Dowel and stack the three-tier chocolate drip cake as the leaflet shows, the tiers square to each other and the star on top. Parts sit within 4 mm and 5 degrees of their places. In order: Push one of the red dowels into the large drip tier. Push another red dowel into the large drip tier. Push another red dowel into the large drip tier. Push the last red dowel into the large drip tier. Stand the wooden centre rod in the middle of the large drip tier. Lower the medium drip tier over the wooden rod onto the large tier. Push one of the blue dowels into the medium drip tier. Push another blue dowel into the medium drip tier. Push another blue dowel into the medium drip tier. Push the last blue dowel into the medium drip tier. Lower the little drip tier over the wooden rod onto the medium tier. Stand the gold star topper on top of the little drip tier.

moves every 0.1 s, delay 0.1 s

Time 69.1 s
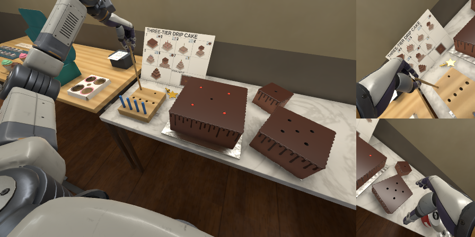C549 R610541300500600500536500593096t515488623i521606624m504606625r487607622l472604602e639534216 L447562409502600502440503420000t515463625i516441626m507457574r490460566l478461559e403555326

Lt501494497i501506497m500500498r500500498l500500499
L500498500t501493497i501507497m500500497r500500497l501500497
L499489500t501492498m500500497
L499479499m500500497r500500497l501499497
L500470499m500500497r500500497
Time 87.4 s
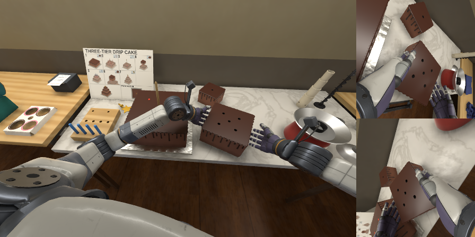C549 R568614337426522563558568544030t556604574i527644596m505654601r482645597l460621587e637572231 L547614350594525478500433426034t556396574i528353592m505342596r482351592l460376584e429613311

R485501508r500499501 L526500484m500507508r500505505
R483500508m500497504r500499502l500501498 L527500483m500507509l499502502
R481499509i499497504m499496505r500499502l499501498 L527500483i498510512l500504506
R479499510i499496505l499501499 L525499483i498512514m500510512r500508510
R479499509r500496505 L524499483i499513516m500511514r500509512l500506508
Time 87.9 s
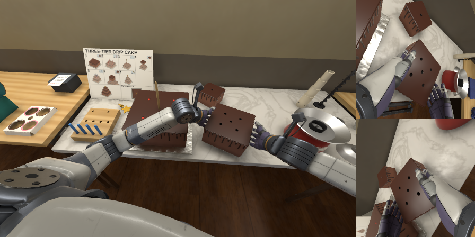C549 R565614340430528566564566539036t556604574i527649590m505659594r482650591l460625582e635575237 L552614348594530482506435424037t556396574i527350588m504339592r482349588l460372579e435614312

R480499508i499492510m499494508l499498502 L524499482i499513516m500512515r500510512
R482498506i499490513m499492510r500493510l499498502 L524497482i499515517m500514517r500510513l499507508
R483490505i499489514m499490512r500491512l499497503 L522490483i499515517m500514517r500511513
R483481505i499488515m499489513l499496503 L520481484i499516518m500515517l500507508
R482473504i500489513m500489514r501490512l500496504e501491505 L519472484i500516517m501516517r501511512l501507507
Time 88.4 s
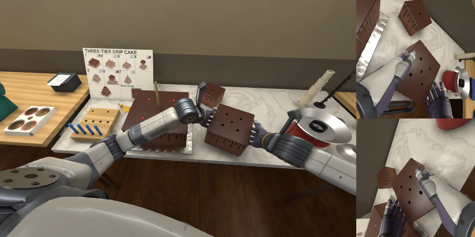C549 R564613341431530566565567537036t556604574i525649589m502660593r480651590l458627579e634574238 L553613346593531481507434425034t556396574i525353592m502342597r480352593l458376584e437614312

R480467503i502488514m502488515r502489513l501496504 L516467484m503517517r503511512l503506507
R479466502i503487515m503486516r503488514l502495505 L514467485i502516516m504518518r504511512l503504504e509493508
R479470503m504485517r504489513l502494506 L514471486m504518517r504511512l503504503
R481479504i504487515m504485517r504488514l502494507 L515479487i503515514m504518517r504511512l503503502
Ri504486516m504484517r504487515l502494507 Lm504517516r504511511l503502501
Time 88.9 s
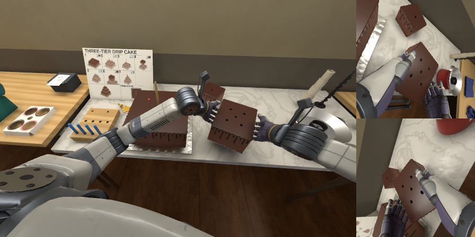C549 R563603341431529567564568536035t556604574i525648590m502658595r480649591l459625580e635568239 L554602346594529481506433426030t556396574i526357597m503346602r481356598l459380589e439610316

Ri504485516m504483518r504486515 Lr504510510l503501500
Ri504484517m504483518r505485516l502495507 Li502513512l503500498
Ri504483517m504483518r505484516l502495507 Lm504517515l502499497
Ri504482517m504482518l502495506 Ll501499497
Ri503482516m503481518r504484515l502494506 Li502513512r504510509l500500497
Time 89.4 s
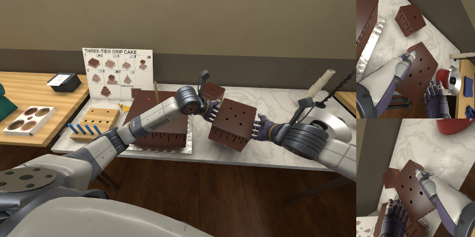C549 R564603341431529567564568536031t556604574i527644596m504655600r482645597l460622586e635568239 L554602346594529481506432427030t556396574i527357597m504346602r482355598l462379586e439610316

Ri503483515m503481518r504485514l502495505 Li502513512l500500499
Rl501496505 Ll499500501
Ll499498500
R481488504m503483515l501498503 L513490485l499499501
R481478504r504488511l501499501 L514480485i501513512r503511511l499500501
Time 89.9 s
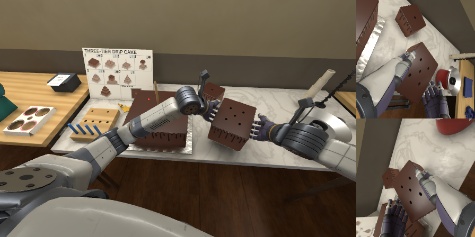C549 R563603341432529567564568536029t556604574i527642598m504653603r482643599l461619589e635568239 L554602346594529481506433426030t556396574i527357597m505346601r483355596l461377585e439610316

R481466504m503484514l501500501 L514468485l499500501
R481452503r504489511 L514454485m503519517
R481444503i503486512m503484514r503489511 L513446485l500500499
R481438503r503489511l501500500e500474507 L513439486r503512512
R481437503i503487512 L513438485m503520517e520474519
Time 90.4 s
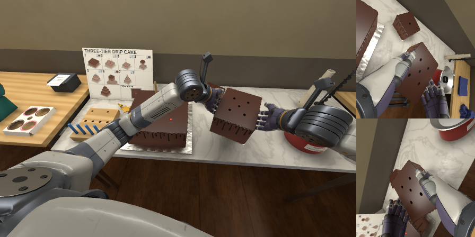C549 R563582341432529567564568536029t556604574i527642598m505653602r483644599l461621588e636558240 L554582346594529482506432427030t556396574i526356597m505346601r483355597l460377586e445601324

R479435504m502484514r503489510l500500499 L511436486l500499499
R476435504 L507437486r502512512
R469438505i503487512l500501499 L500440488
R463440507l500501498 L494441489m502520518l500500499
R454446508507490505500r502488511l500501498 L485447491499507492500i502513512l500499498
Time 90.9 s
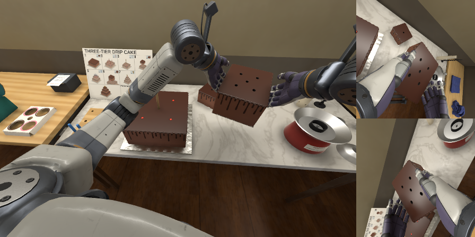C549 R558554342432529567564568536030t556604574i527643597m505654601r483645597l461622587e633544247 L549554347594529482506432427030t556396574i526356597m504346601r483354597l460377585e450584334

R447452509507488505500m502483515l500500498 L477454492499504492500m502521518r502513513
R441461511506485505500r502488511l499501498e479483533 L470463492499501493500l500499499
R437470511506482505500l499501497e476488534 L467471493499499493500m503521519
R434479511506482505500l499501497 L464480494500499492500m503521519
R433485511506483505500l499502496 L463488495500500492500l499498498
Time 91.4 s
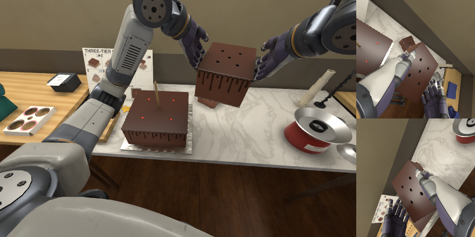C549 R537539347424529558559568544030t556604574i527644597m505654601r483645597l460622586e622533263 L527538350596528494516432428031t556396574i526356597m504345601r482354597l460376585e438575335

R432490511505483505500m502482516l499502495 L463493497500500492500m503522519
R431493510505483506500l499503494 L462495498500500492500
R431494509505484506500l499503493 L462496498500501493500m503523519
R431495508505484506500l499504493 L463495498500501493500i502514513r502513512
R431494507505484506500r502487512l500499500 L464495499501501492500m503523519
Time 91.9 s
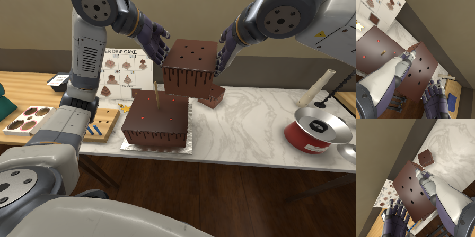C549 R510538353416530545552568552030t556604574i527644597m504654601r483645597l459626580e605530279 L500538354596527508525432432030t556396574i526356596m504346601r482355597l460376584e417578328

R431495506504484506500i504486513m502481517 L464496500502501492500r502513512
R433494506504485507500r502487513l501497505e461504524 L466497501502501493500i503514513m503523520e462508474
R438494504504486507500 L471496500501501493500e461503472
R447493501504486507500 L481495499501503493500
R458493498503488507500m502481518 L492495497502505493500m503524520
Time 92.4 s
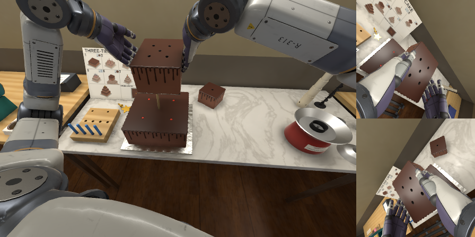C549 R486540358411530535545567558030t556604574i527644597m504654601r482646597l460623584e588529289 L476539358594527520533432435030t556396574i526357597m504346601r482355597l460376584e397577315

R471493496503490507500m502480518r502486513l500499501 L504495496502506493500l500499499
R479493494r502486514 Lr503513512
Rl500499502
Lm503525520
Rr502486513
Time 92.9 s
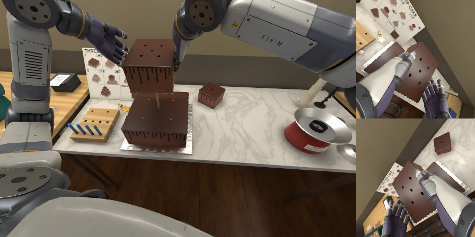C549 R483540359411530533545568559030t556604574i527644597m504654601r482646597l460624585e584529290 L472539359594528521535432436030t556396574i526357597m504346601r482355598l460375583e394577313

R480493492m502479518l501497503 L515495495502508492500i503513513
R479496493502493507500r502485513l501496504 L513498495501509492500
R478498494501494507500l501498502 L512501496500511492500i503513512r502512512
R477499494501495507500l500500499 L512502496499511492500i503514512
R478498494r502486513 L513501496500510492500
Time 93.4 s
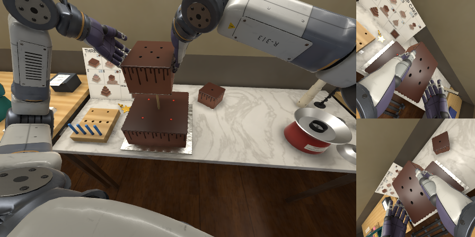C549 R482542359412532535547569555030t556604574i527643597m504653602r482644598l460622586e583529291 L471541359594527518532430436030t556396574i527357598m504347602r483355598l460375583e394579312

R480498493 L514500494501510492500i503512511r502512511
R482498492503491508500l500499501 L514500493501510491500m503524520r502511511
R483499492503490509500i504487512r502486513 L514502493
R483501492503490510500 L513504494502509490500
R484503492504490510500l500499501 L512505494502510490500r502512511
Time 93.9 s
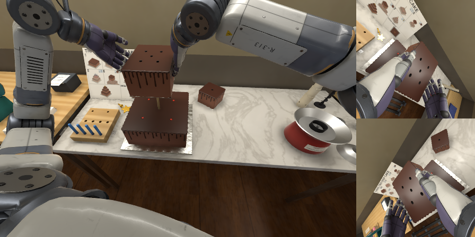C549 R482545359411530534545570556030t556604574i527643597m504654602r482645597l460622585e584532291 L470544359596525515529429436030t556396574i527357597m505346601r483355598l460375583e393583309

R485504492504490510500l500501500 L512507494501510490500m503525521
R483507492i504487512r502486513 L514510493501510490500m502526522r501512511
R479506491503489510500 L516510493
R476501491i504485514m502477521r502484516 L518504492r501515514
R474495492504489510500i504484515 Li502516516
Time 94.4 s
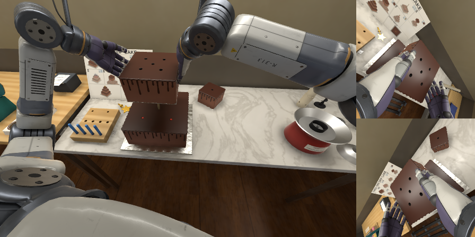C549 R485552359411530534544570556033t556604574i527646593m504657598r482648594l460625583e588536291 L468551360596525515529428436033t556396574i527354593m505343597r482352593l460375583e393588305

Ri504483516m502475522r502482518l501497503 L521496492502511489500i502517517m502530526r501515515
Rm503474523 Lr501517517
Ri504482517m503473524r503480520 Li502518518m502531527l500501501
Ri503481518m503472524r503479520 Li502520519r502518518
R473491491m503471524 L522496492i502521520r502519519
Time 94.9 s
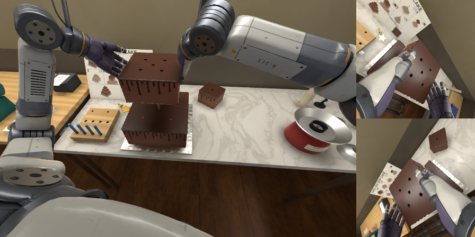C549 R486552360411531534546570555033t556604574i527646593m504657598r482648594l460625582e588535291 L467551360595526516530429436034t556396574i527353592m504342596r482352593l459375583e392588305

R474491490i503480518m503470525r503478520 L521496492i502522520r502520519l501502502
Ri503480518r503478520l501497504 L521496493r502519518
R473493491i503479518m503470524r503478520l501497504 L520497493i502522520r502520519l501503503
R472502491m503469525r503479519l501496505 L521506492i502523520
R472513491i503479518r503479519 L522516492i502523520r502520519
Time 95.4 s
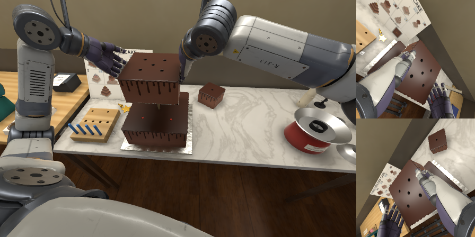C549 R487553360411531534546569555031t556604574i527644595m505655600r483646596l460624584e589536290 L466552360595526516530429436033t556396574i527354594m504343598r482353595l460377585e392590304

R471522490i503479518m502470524r502479519l501496505 L522526492500511487500i502524520m503530525r502521519
R470526491503488511500r502479518l501496505 L522531492i502524520
R469528490i502479518r502479518 L523533491i502524520r502522519
R469526490r502478518l501496504 L523531491i502524520m503530525r502522519l501502502
R469521490i502479518l500497503 L524526490r503522520
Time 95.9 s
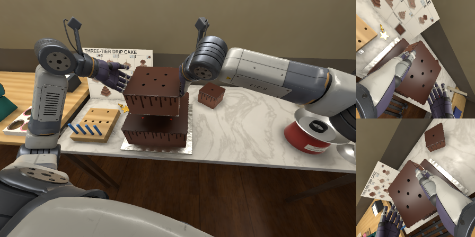C549 R487571359412533534547569555030t556604574i527644596m504654601r482645597l460623585e590546291 L465570360595526516530429437032t556396574i527355595m504344599r482354596l460378585e394603293

R469514490r503478518l501496504 L524518491i502525521r503523520
R469503489 L524508491500512487500l501501502
R468495489i502479518
Rl501496504 Li502526521l500501502
Lm502530524r502524520
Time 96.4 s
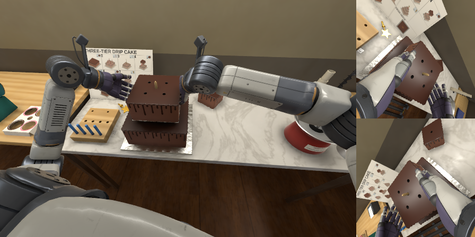C549 R488577359412533535547569555030t556604574i527644597m504654601r482645597l460622585e591550291 L465576360595526516530428437032t556396574i527356596m505344599r483354596l461378586e395607289

hold
Ri502479518r503478519l501496505 L526496491r502524520
R468493491503488513500 L526498491m502530524r502524520
R467495491r503477519l501496504 L526500492
R467497491 L525501492i501526521
R500499498500500500500 L500499498500500500500m502530524r502525520
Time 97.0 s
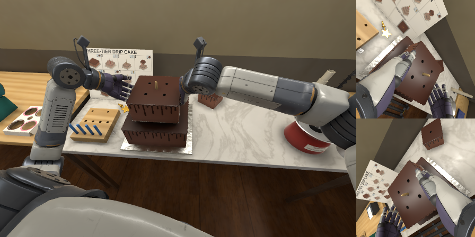C549 R488579359412533535548569554030t556604574i527644597m504654601r482645597l460622585e590550291 L465578360595526516530428437031t556396574i527356596m505345600r482354597l460378587e396608288

Ri502478518 Ll500501500
Ri501483512l500501499 L507495496m502521514r503520512l500499498
Ri500493504m502487509r501491506l499503497 Li500503502m501514509r502513507
Ri500494504m501486508r500493505l499503497 Li500504501m501514508r501511507
Ri500498501m501490507r500495504l500502498 Li500499499m501512507r501509506
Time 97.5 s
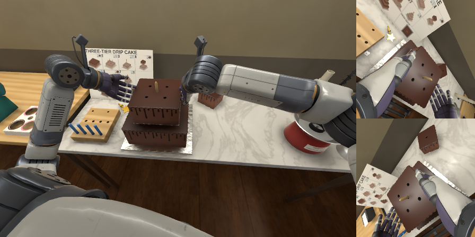C549 R491579360416538539554567551016t556604574i530627612m506641614r484633608l460622586e590548292 L462578361593531520537430439016t556397575i528372611m505358613r483368609l460378585e393605289

R490498496502493508500i499499501m500490507r500496503l500501499 L511499496501506493500i499501500m501512507r501508505
R493499494503491510500i499502499m500493505 L509500495502507491500i499497498m501508506r501507505
R496501494503489511500i498501499r499496503 L507502494502508490500i498496497m501507506r501506505
R497502494503489512500i498503498m500492506r499496503 L507503495501508490500i498495496m501510508r501505504
R497504494503489512500i498504497m499492506r498497502 L506505495501508490500i497494495m500510508r500505504
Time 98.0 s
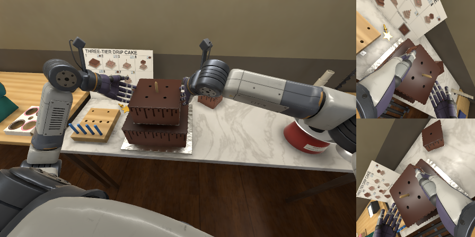C549 R492578359410529532543568559020t556604574i530632608m506646609r485637605l460623585e596553290 L462578360595525516529430434021t556397575i529367607m506353609r485363606l460378585e395609287

R497507494503489512500i497505496m499493506r498498502 L506508496501508490500i497494495m499509508r499504503
R497509495502489512500i497506495m498491507r497498502 L507510496500508490500i497494495m499508507r498503503
R497511496501490512500i495506494m498492507r497497503 L507511497499507490500i496495495m497509508r497503503
R492512497500491511500i494506494m497493507r497497502 L511511498499507490500i497498498m496508507r496502502
R485511498i493507493m496493507r496498502 L517509499498506492500i500497497m496507507r496501501
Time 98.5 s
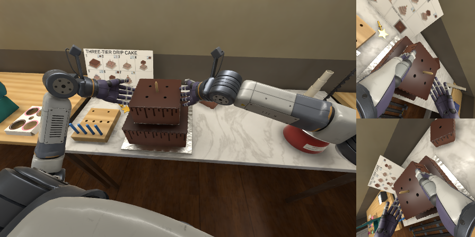C548 R494578357404517522528567569024t556604574i532635605m507650605r484641602l460623585e602560287 L461579358598518512521433429027t556396574i524359600m510349605r486360602l460378585e398615282

R478511499i491507493m495494507r496499501 L523508499i502497497m495507507r495500500
R473511501i490507492m495493507r496499501 L526507500r494500500
R471511501i489506493m495491510r496497503 L528507501i501501501m493511512
R471512501i488505494m495488513r496494506 L528507502i501504504m492513514r494505506
R472512501i489503497r496492510 L527507502m491515517r493506508l500500501
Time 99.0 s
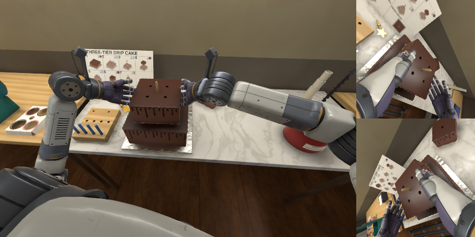C548 R489578358406520527533565569034t556604574i531645594m505660594r482650590l460625582e598560290 L466579358596521516526434429036t556396574i526350589m511340593r484349590l460375582e399615284

R473512500i489503497m496484518r497490512 L526508502i502505507m490517520l500501502
R474509500i488501498m496483519r497488514l501498503 L524505502i503507510m490520523r493510512
R475504499495490513500i488500499r498486516l501495507 L522499502i503509512m489521524r494512514l500505507
R476499499i488500500m497481521r499485518l502494508 L520494503496512487500i504510513m489522525r494512515l501506508
R477494498496490514500i489497503m499480522l503496506 L519491502i505511514m489527528r496514517l502507509
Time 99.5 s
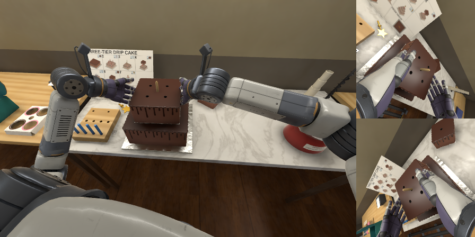C549 R488577358407524528537565566036t556604574i527647592m501661591r479652588l457627579e596557290 L468578358596523516527433431038t556396574i523349586m505338590r479348587l457374580e398612286

R477493495i490498502m500479523r502482520l504495508 L520491499498512488500i505512515m491529528r498516518l504507509
Ri492497503m501478524r503484520l505494508 Li506513516m494530529r500516518
Rm502476525r503482521l505493510 L521495495i506514517m496531529r504517519l505507508
Ri494496504m503475526r504482521l506491511 Li507515517r505518519l505506507
Ri494496505m503474527r505481522l506492510 Li507515517m497532529r506519520l505505506
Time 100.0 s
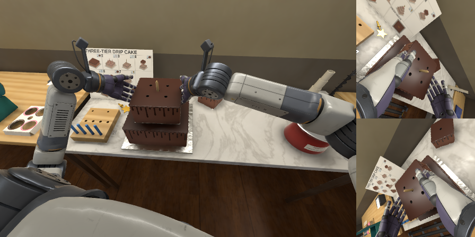C549 R489576358407524528537567565035t556604574i524647593m500661592r477651588l457627580e596556289 L467576358596523515527432432035t556396574i523352590m501341594r475351591l458377584e397610287

Ri495496505m504472528r505480522l506491511 Li508516517m498533529r507520520l505506506
Ri495496505m504471528r506479522l506490511 Li508516517m498534529r507520520
Ri495495506m505470529r507478523l506490512 Li508517517m498534529r506521520
Ri495495506m505470528l506490512 Li509518518m498534528r506519518l504506506
Ri495495505m506470527r508477522l506489511 Li508519518m498531526r506520519l503506506
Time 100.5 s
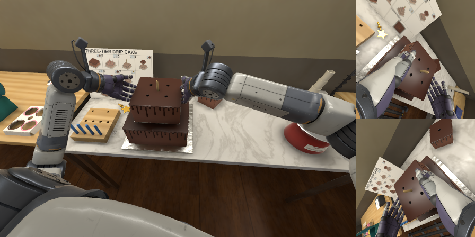C549 R489576358407524529538567564033t556604574i526645595m501659594r478650591l460625582e596556289 L466576358596523516528432432033t556396574i526354593m503343597r478353594l462379586e397610287

R471496491i495495505m506470527r508476523l506488512 Li508519518m498531526r507520518
R470499491i495495505m506470527r509475523l505487512 L525501493500512487500i507520518r507520518l501505506
R470504492i494495505m506471526r508474523l505488512 L525505493i506521519r507520518
R471506492m505471526r508473523l504488512 L524507494500512488500m496531525r507520518l500504504
R473509492500489513500m504470525r507472523l503488512 L522508495500511489500i505522519r507521519l499503503
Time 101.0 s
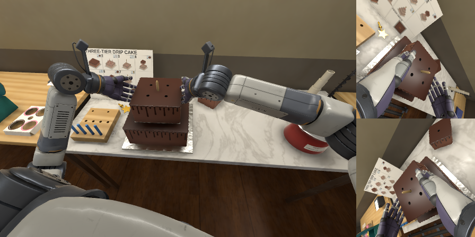C549 R490578359408525530539566565030t556604574i530641599m506656599r483647595l464623586e596557289 L466578359596524516528433432032t556396574i528355594m506344598r481354596l463379588e397611286

R475510493500490512500i490497503m503470525 L520508496499510489500r507521519l498502502
R478511494499491512500i490500501m502470523r505474521l501491508 L518509498499510489500i503521518m494530524r506521518
R482511495498491512500i490502499m501472522r504475519l500491508e499518499 L515509499498510490500i502520517m492530523r505519516l498501501
R486512496498492511500i487502498m500474520l499494505e501516498 L512509499498509491500i502518515r504517514l498497497
R491512496r502478516l498496503e505515496 L508508500i499517513m491525518r503517513l499496496e513513495
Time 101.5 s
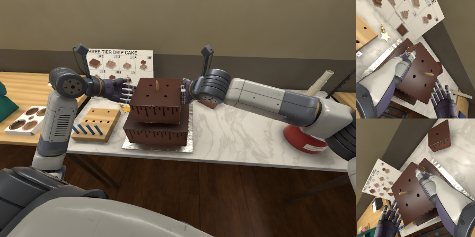C549 R492580360409527532542563566023t556604574i532634606m507649607r485639603l466615593e597557290 L463581360595525520532435431024t556396574i532363603m509352608r485362605l461380589e397613284

R497512496497492511500i486506494m499476517r502480514l497499500e509516494 L503508501497510491500i498516512m490524517r502515511l500497496e511513495
R502511497i485507493r501485511l496502498 L499507501m490523515r501511508l500498497
R507510497i485510490m498479514r501488508l497506495 L496505500i497509506m490518512r500507505l500499499
R510498495i492509490m497484510r499494504l498508493 L493498500i498505503m490514508r499503502
R514485493i503503496m497491506r498500500l499506494 L490489498i497500500m492508505r499498498
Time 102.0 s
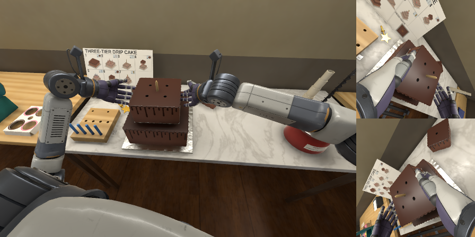C549 R497581358407523527535565567020t556604574i519642598m507634618r486626614l461620589e602559285 L458581360597522514525433430011t556397575i530376613m501365618r486374614l460376585e397614280

R522471489i507502499m496496503r497509494l499503496 L485477496i496494496m495505503r498490492
R531466485i507500500m497502499r497516487 L481468496i496488491m497499499r498487490
R535475484500497495500m499517488r497515487 L480466502i498488491m503486490r499490492
R536488485501494488500m500518486 L482469510i499491492m507483487r499491491
R539495484501492484500i501499500m501514488r499504495 L486476513i500492492m508486489
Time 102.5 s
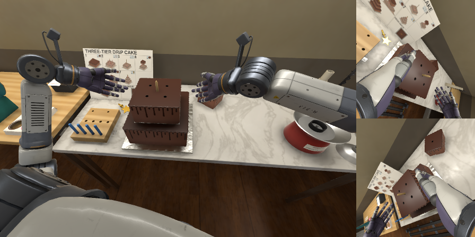C549 R512569351406528522535564569024t556604574i526641600m504644612r483643599l460623585e615549275 L448566361598519511521431431022t556397575i526362603m500358613r483359602l460377585e392605288

R543498481501492483500i500499500m500508492 L490484512m504490491
R545497479502492483500i501503496m500506494r500501499e523483470 L495491507m502493493
R546497478502492483500
R547497478502492482500
R546497479502493482500m500501499
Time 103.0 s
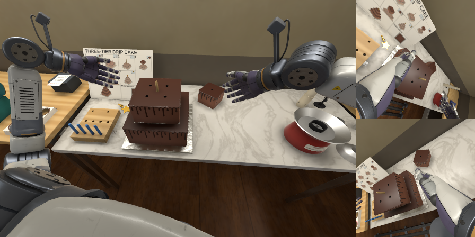C549 R538569339418556511543549576028t556604574i527640601m504654602r482645597l460623585e627541259 L446562364598518511520431431030t556396574i526356597m504347602r483356598l460377585e390601291

R545497480502493483500i500503496
R544497480501492483500m500501498
R545498479501492483500e512491469
R545498479502493483500e511493468
R545497478502493482500m500501498
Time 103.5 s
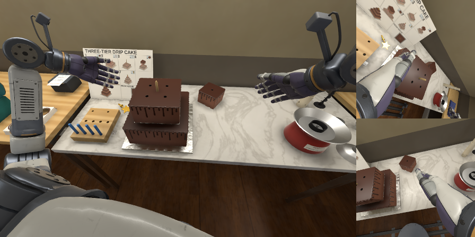C549 R563568328439579504545531583028t556604574i526640601m504652604r482645598l460623585e635538242 L446562364598518511520431431030t556396574i526356597m504346602r483356598l460377585e390601291

R544498478502492482500m500501498
R545498479502492483500m500502497
R545499479501493483500
R544498479501493483500m500503496
R543498478502493483500
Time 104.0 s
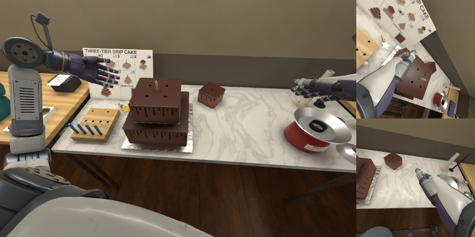C549 R589567316467594500541514590027t556604574i526641601m504651605r482645598l460623585e639539225 L446562364598518511520431431030t556396574i526356597m504346602r483356598l460377585e390601291

R543499479502493483500e503503467
R542499479501493483500
R534499483501494486500
R525499488501496490500 L500500500
R513500494500498495500
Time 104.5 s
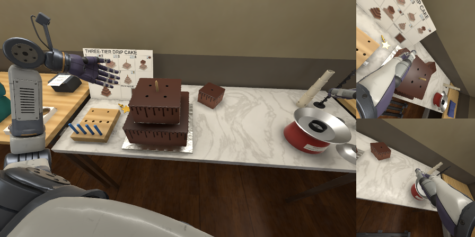C549 R610567306493600501532501595027t556604574i526641601m504651606r482645598l460623585e640542210 L446562364598518511520431431030t556396574i526356597m504346602r483356598l460377585e390601291

R504500498500499498500
Ri500499500
Ri500503496
hold
Lt509505502i499504504m500505505r500500501
Lt522528517i495514513m499538522r500516512l500506506
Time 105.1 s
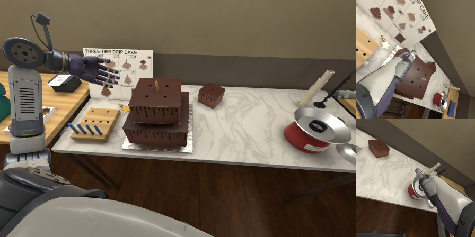C549 R611567305495600501532501595027t556604574i526641601m504651606r482645598l460623585e640543209 L446562364598518511520431431030t558397575i526357598m504348603r483355598l460377585e390601291

Lt516558536i491522519m500587513r503568521l505538519
Lt485582545i491530520m501595474r506597489l515574503
Ri500499500 Lt440589531i494521512m502564450r507578454l517572470
Ri501503496 Lt448558514i498513506l506541458
Lt469528500i499505502l506510473
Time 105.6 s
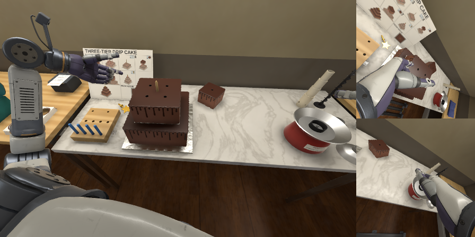C549 R611567305495600501532501595026t556604574i526639602m504651606r482645598l460623585e640543209 L446562364598518511520431431062t528502626i516394623m506456578r490460575l476461570e390601291

Lt492511497m501501496r500501493l503500490
Lt493505498r500500496l501500496
Ri500503496 Lm500500499 B500498506
Ri500499500 B502493519
Ri500503496 B504488533
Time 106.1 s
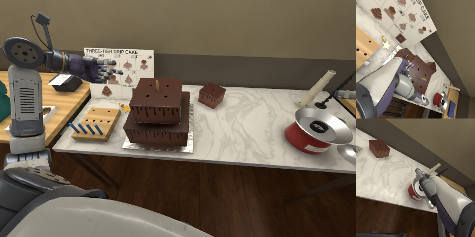C549 R611567305495600501532501595027t556604574i527640601m504651606r482645598l460623585e640543210 L446562364598518511520431431072t516512623i515395624m506457574r490460567l478461560e390601291

B504484546
B505480557
B505476566
Ri500499500 B504474571
Ri500503496 B503473574
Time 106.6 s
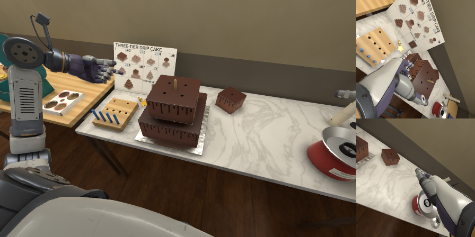C549 R611567305495600501532501595027t556604574i526640601m504651605r482645598l460623585e640543209 L446562364598518511520431431072t516512623i515395624m506457574r490460567l478461560e390601291

B502474572
B500475569
B498477562
Ri500499500 B498481553
Ri501502497 B498485543
